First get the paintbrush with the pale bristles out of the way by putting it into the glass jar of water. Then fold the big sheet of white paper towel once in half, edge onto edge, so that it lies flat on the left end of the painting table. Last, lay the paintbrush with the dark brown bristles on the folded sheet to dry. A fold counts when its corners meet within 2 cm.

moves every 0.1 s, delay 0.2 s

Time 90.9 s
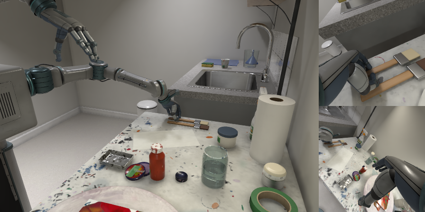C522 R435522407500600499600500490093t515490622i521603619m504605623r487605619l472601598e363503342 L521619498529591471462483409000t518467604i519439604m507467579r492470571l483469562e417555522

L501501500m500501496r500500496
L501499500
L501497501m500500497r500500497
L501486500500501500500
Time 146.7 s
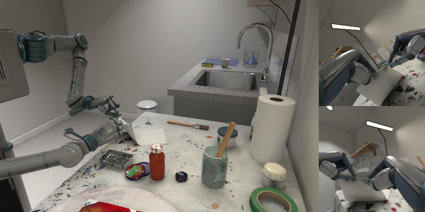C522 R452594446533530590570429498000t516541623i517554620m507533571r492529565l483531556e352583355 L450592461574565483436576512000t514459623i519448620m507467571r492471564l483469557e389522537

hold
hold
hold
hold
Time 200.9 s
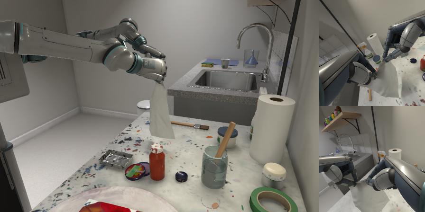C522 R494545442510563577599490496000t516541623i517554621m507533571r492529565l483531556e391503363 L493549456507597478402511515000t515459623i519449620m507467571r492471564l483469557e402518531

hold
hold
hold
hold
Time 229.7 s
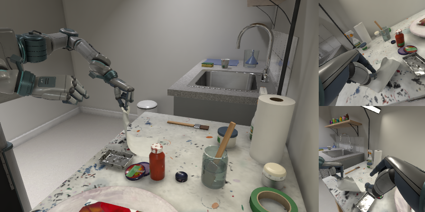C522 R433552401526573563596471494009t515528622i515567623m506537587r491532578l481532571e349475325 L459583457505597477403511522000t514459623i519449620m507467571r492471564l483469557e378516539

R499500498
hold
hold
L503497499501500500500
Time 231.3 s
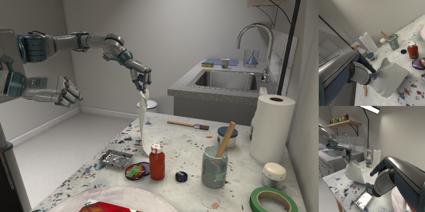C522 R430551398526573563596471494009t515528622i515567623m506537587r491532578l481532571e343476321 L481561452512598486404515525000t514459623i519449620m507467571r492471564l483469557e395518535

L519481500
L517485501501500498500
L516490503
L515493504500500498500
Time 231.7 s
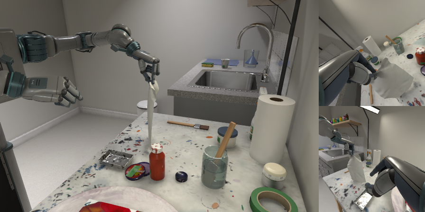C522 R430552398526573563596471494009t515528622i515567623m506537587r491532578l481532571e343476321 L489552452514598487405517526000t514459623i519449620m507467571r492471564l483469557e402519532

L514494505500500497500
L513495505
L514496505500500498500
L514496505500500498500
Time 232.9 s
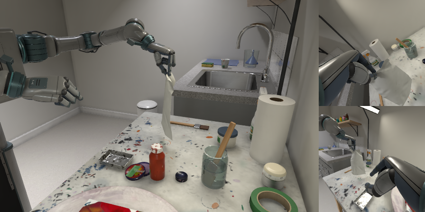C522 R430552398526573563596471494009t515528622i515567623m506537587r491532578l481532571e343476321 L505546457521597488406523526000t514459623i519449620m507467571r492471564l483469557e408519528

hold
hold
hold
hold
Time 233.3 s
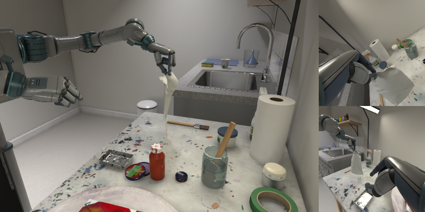C522 R430551398526573563596471494009t515528622i515567623m506537587r491532578l481532571e343476321 L505546457521597488407524526000t514459623i519449620m507467571r492471564l483469557e408519528

hold
hold
hold
hold
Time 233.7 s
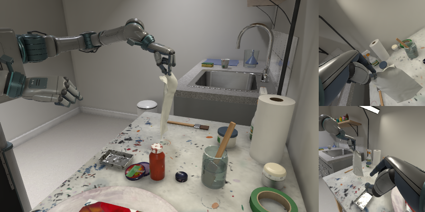C522 R430551398526573563596471494009t515528622i515567623m506537587r491532578l481532571e343477321 L505546457521597488407524526000t514459623i519449620m507467571r492471564l483469557e408519528

hold
hold
hold
hold
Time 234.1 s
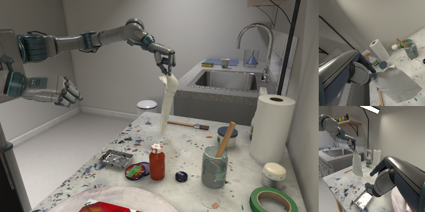C522 R430551398526573563596471494009t515528622i515567623m506537587r491532578l481532571e343477321 L505546457521597488407524526000t514459623i519449620m507467571r492471564l483469557e408519528

hold
hold
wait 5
L501500500501499500500
L501501499502499500500
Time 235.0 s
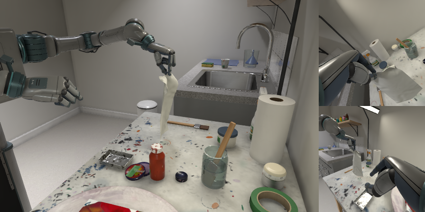C522 R430551398526573563596471494009t515528622i515567623m506537587r491532578l481532571e343477321 L505546457521597488407524526000t514459623i519449620m507467571r492471564l483469557e408519528

L502501499504499499500
L503501499505498498500
L504501498506498497500
L504501497506498497500
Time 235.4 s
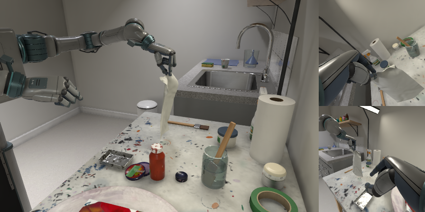C522 R430551398526573563596471494009t515528622i515567623m506537587r491532578l481532571e343476321 L506546457522597492406524526000t514459623i519449620m507467571r492471564l483469557e409519528

L503502498506498498500
L503503499506498498500
L501505499
L498507500502499499500
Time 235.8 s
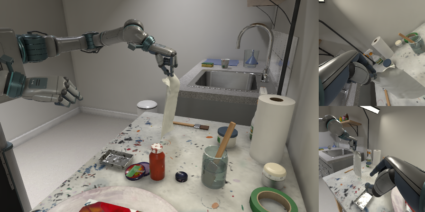C522 R430552398526573563596471494009t515528622i515567623m506537587r491532578l481532571e343476321 L508547456526596502406525525000t514459623i519449620m507467571r492471564l483469557e412519526

L497508501
L495509501
L492511501
L489513502
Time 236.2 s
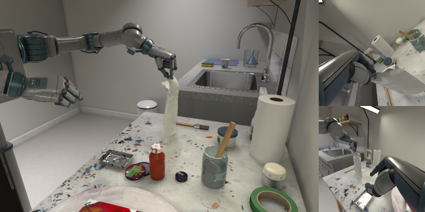C522 R430551398526573563596471494009t515528622i515567623m506537587r491532578l481532571e343476321 L507550456528596505407526525000t514459623i519449620m507467571r492471564l483469557e412520526

L486514503
L483515503
L480517503500500501500
L477519503
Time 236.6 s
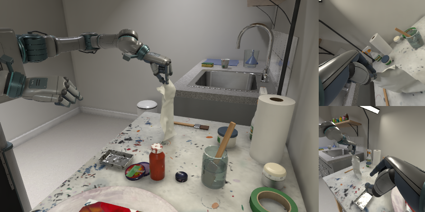C522 R430552398526573563596471494009t515528622i515567623m506537587r491532578l481532571e343477321 L502556457528596505407526525000t514459623i519449620m507467571r492471564l483469557e408520528

L476520504500500502500
L475520504
L474520504500500502500e482495507
L474520504
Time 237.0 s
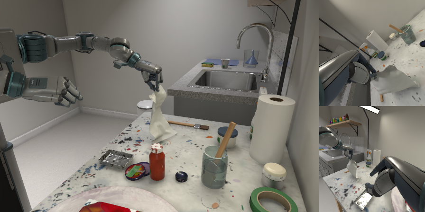C522 R430551398526573563596471494009t515528622i515567623m506537587r491532578l481532571e343477321 L492564459526596505406524524000t514459623i519449620m507467571r492471564l483469557e402520532

L476519504501500502500
L477518504501500502500
L478518504500500503500
L479516503500501503500
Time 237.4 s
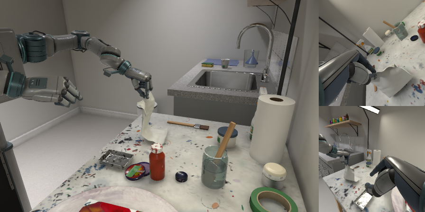C522 R430551398526573563596471494009t515528622i515567623m506537587r491532578l481532571e343477321 L480572461524597505406522525000t514459623i519449620m507467571r492471564l483469557e395518535

L479515503501500503500
L479515503
L481515503500500502500
L483514503
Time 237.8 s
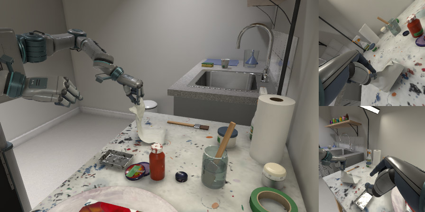C522 R430551398526573563596471494009t515528622i515567623m506537587r491532578l481532571e343477321 L471580462520598506405518525000t514459623i519449620m507467571r492471564l483469557e389517536

L487509502500500502500
L492506502
hold
L499501500
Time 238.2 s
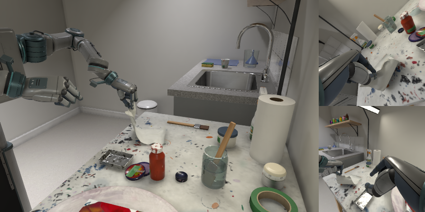C522 R430551398526573563596471494009t515528622i515567623m506537587r491532578l481532571e343477321 L464585463518598506404516525000t514459623i519449620m507467571r492471564l483469557e385516537

hold
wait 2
L501500499501500501500
L502500497501499503500
L503500494501498505500
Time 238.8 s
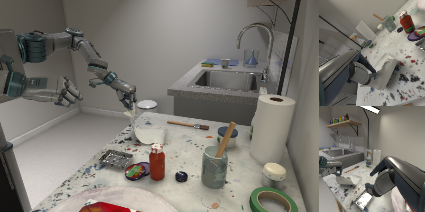C522 R430551398526573563596471494009t515528622i515567623m506537587r491532578l481532571e343476321 L464585464517598506404516525000t514459623i519449620m507467571r492471564l483469557e385516537

L504499492501497507500
L504499490501497509500
L504499489501496510500
L505499490501496509500
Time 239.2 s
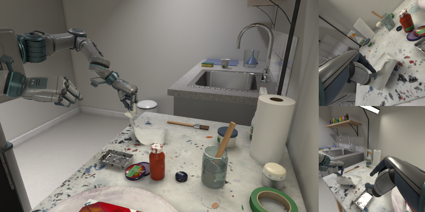C522 R430551398526573563596471494009t515528622i515567623m506537587r491532578l481532571e343476321 L464585461510599508403508522000t514459623i519449620m507467571r492471564l483469557e390517536

L504499491501497508500
L503500493501498506500
L501500496500498504500
L500499498500499502500
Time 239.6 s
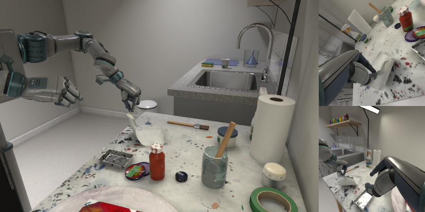C522 R430552398526573563596471494009t515528622i515567623m506537587r491532578l481532571e343476321 L466585457496599509402495517000t514459623i519449620m507467571r492471564l483469557e400519533

L500499499
hold
hold
hold
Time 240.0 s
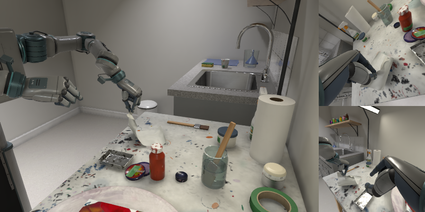C522 R430551398526573563596471494009t515528622i515567623m506537587r491532578l481532571e343476321 L466584456492599510402491516000t514459623i519449620m507467571r492471564l483469557e402520532

L501501503500500498500
L503501505499500495500
L505502510497501490500
L507502515496502486500
L506503517496502482500
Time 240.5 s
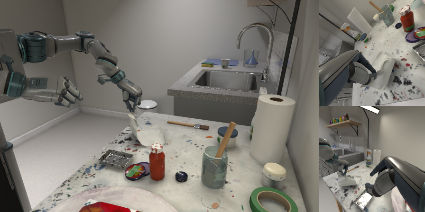C522 R430552398526573563596471494009t515528622i515567623m506537587r491532578l481532571e343477321 L467585457498600508401496516000t514459623i519449620m507467571r492471564l483469557e401519532

L504504516495502479500e472490509
L499506513494502478500e474492507
L493508510495502478500e478498505
L487509506495502478500e482506503
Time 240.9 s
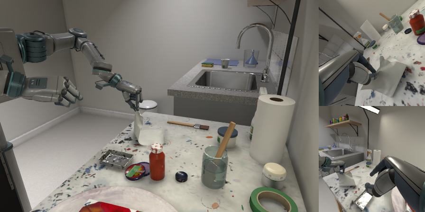C522 R430551398526573563596471494009t515528622i515567623m506537587r491532578l481532571e343476321 L471586464526597501405525518000t514459623i519449620m507467571r492471564l483469557e389516536

R500500500 L483510504495501479500t503484494e489507502
L479511502495501481500i500508497
L477513500496502484500
L477515500497502486500
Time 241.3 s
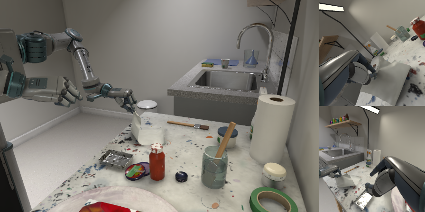C522 R430551398526573563596471494009t515528622i515567623m506537587r491532578l481532571e343477321 L465590467554584494418554517000t513459623i519449620m507467571r492471564l483469557e381517538

L477515500498502488500
L478516499498502490500
L480517499498501491500
L483516500499501493500
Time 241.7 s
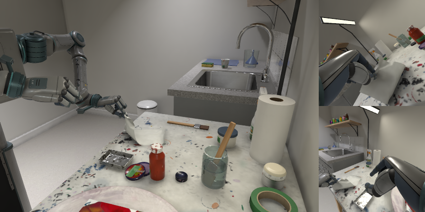C522 R430552398526573563596471494009t515528622i515567623m506537587r491532578l481532571e343477321 L454597466570570488432571516000t513459623i518449620m507467571r492471564l483469557e387521537

L486514500499501494500
L490511500499501496500
L495507500500500498500
L498503500500500499500
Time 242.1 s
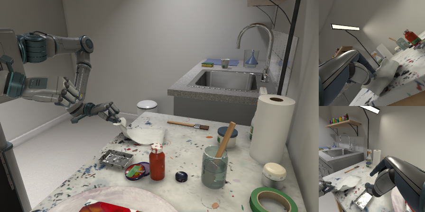C522 R430552398526573563596471494009t515528622i515567623m506537587r491532578l481532571e343477321 L448602466576563486439577515000t513459623i518449620m507467571r492471564l483469557e396525534

hold
hold
hold
L498501500500499499500
L495502500501499499500
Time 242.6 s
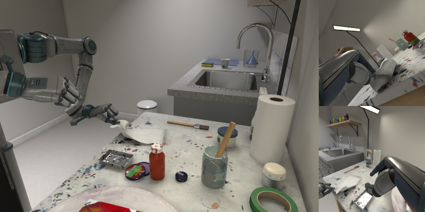C522 R430552398526573563596471494009t515528622i515567623m506537587r491532578l481532571e343477321 L447604466577562485440578515000t513459623i518449620m507467571r492471564l483469557e401527532

L491503500502499497500
L488504500503498496500
L486505501503497495500
L486506501503497495500
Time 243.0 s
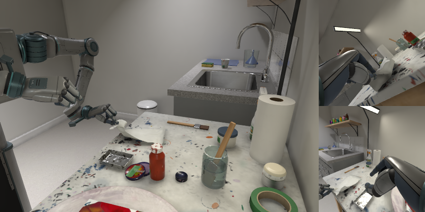C522 R430552398526573563596471494009t515528622i515567623m506537587r491532578l481532571e343477321 L445604466579560487442580516000t513459623i518449620m507467571r492471564l483469557e405528529

L487507501502497495500
L488508501501497496500
L489508502501498497500
L490506502502498497500
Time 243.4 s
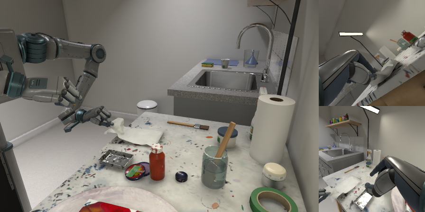C522 R430552398526573563596471494009t515528622i515567623m506537587r491532578l481532571e343477321 L439607467583555493447583517000t513459623i518449620m507467571r492471564l483469557e415535522

L493505501
L496503500500499498500
L498501501
hold
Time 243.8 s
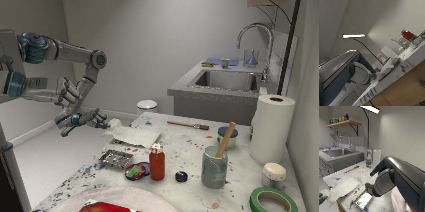C522 R430552398526573563596471494009t515528622i515567623m506537587r491532578l481532571e343477321 L435610467586552496450585517000t513460623i518449620m507467571r492471564l483469557e415542520

L500500500
hold
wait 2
R503504503499500499500
R508508508497500498500
